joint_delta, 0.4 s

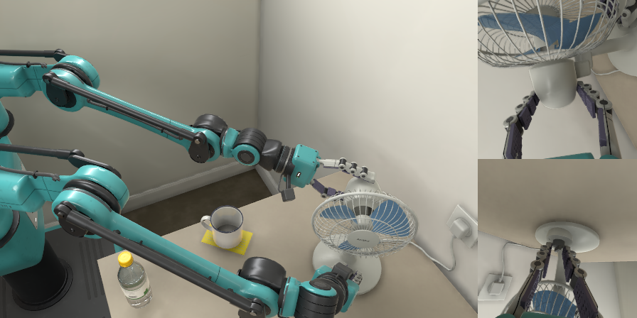R joints 39 80 115 46 76 -77, 773 -548 707, 63 39 -67, -53 85 0, 22. L joints -37 82 106 5 13 87, 834 -443 860, 76 -61 -23, -20 12 -97, 76. Torso joints 16. Camera 377 -906 1590, 25 64 -73, 93 -37 -1

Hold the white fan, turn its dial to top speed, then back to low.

R500502502500500501515 L500501495500504501491
